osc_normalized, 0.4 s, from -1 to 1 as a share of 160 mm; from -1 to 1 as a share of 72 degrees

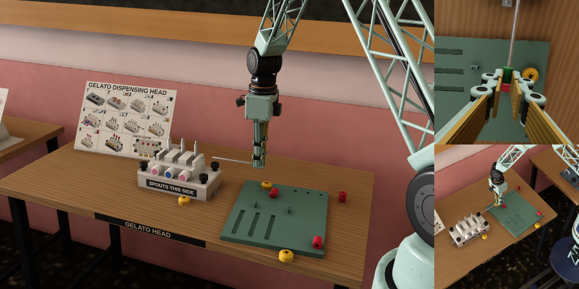R 525 -546 150, -2 1 -100, 0 -100 -1, 14. Base. Camera 206 712 765, 32 -86 -40, -93 -36 2

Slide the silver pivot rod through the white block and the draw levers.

[0.168, -0.028, -0.127, 0.002, 0.003, -0.007, 0.90, 0.000, 0.000, 0.000]
